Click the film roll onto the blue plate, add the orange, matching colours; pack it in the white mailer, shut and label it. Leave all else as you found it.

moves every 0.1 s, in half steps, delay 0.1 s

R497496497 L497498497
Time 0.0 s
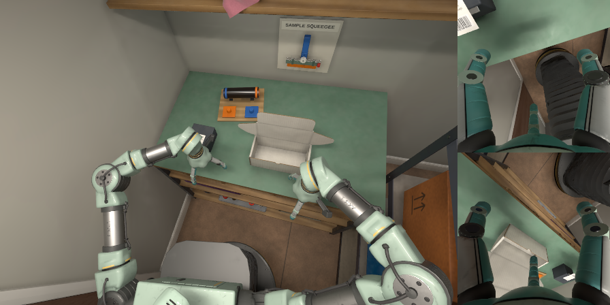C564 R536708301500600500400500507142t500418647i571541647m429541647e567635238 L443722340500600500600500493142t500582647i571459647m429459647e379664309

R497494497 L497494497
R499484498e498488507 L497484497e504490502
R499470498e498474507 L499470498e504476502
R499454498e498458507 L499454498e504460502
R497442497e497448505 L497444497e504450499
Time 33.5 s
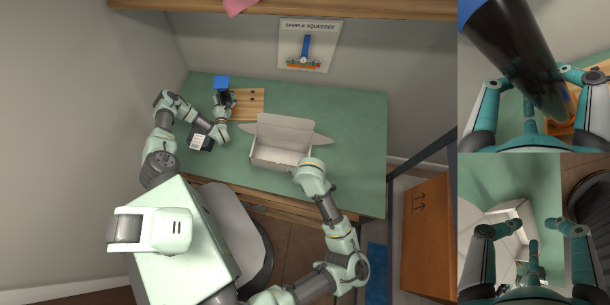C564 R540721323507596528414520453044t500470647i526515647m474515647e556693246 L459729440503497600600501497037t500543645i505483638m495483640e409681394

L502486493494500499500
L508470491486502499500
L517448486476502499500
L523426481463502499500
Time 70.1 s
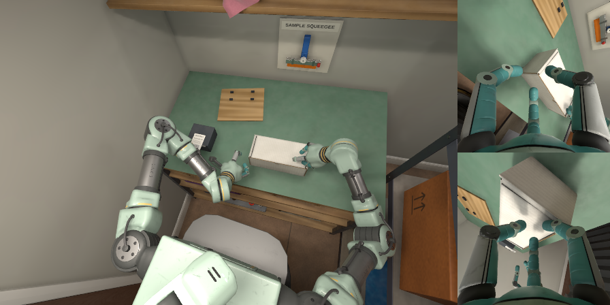C564 R543734349458585533468520407031t500477646i520514647m480512646e582703263 L475727347522565573519424562044t500530646i526485646m474485646e418659346

Ri505498501 L373514532513502497500e310552450
L376518532515502496500e315542433
L378522531515500496500e325536417
R500500500i504499501 L379528533515500496500e340524407
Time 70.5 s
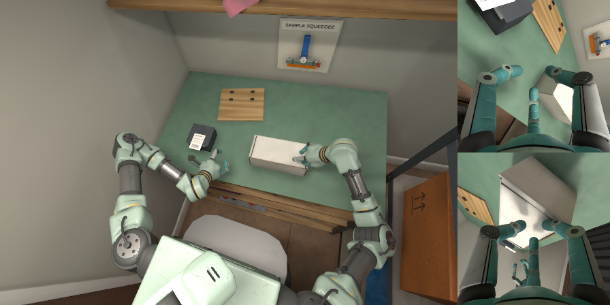C564 R543734349458585532468520407031t500477646i521512647m480512646e582703263 L453730353524559577517419556044t500530646i526485646m474485646e386667339

Ri504499501 L379532533515500496500e357510403
L382536533515502496500e377502402
L390544534515502496500e403500414
Ri503498501 L400548533513502497500
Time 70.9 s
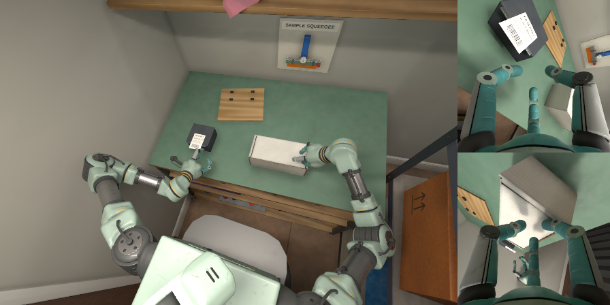C564 R543734349458585533468520407031t500477646i521512647m480512646e582703263 L432736360526552582515414549044t500530646i526485646m474485646e359671322

L425548529
L448540522504502499500
L473524512
L490510503
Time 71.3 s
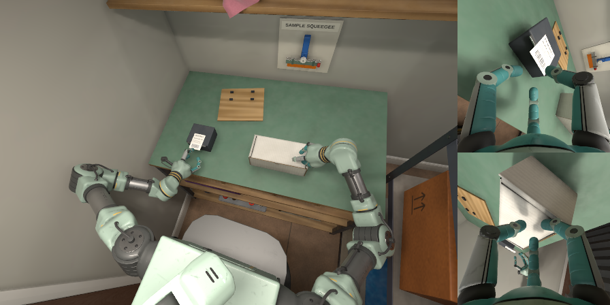C564 R543734349458585532468520407030t500477646i520511647m480512646e582703263 L419745365527547584515412545044t500530646i526485646m474485646e350671313

hold
Ri503500500 L502498499
hold
Ri503501500 L503496500t500496500i497501500m503502500
Ri503501501 L506496511t500495500i496502500
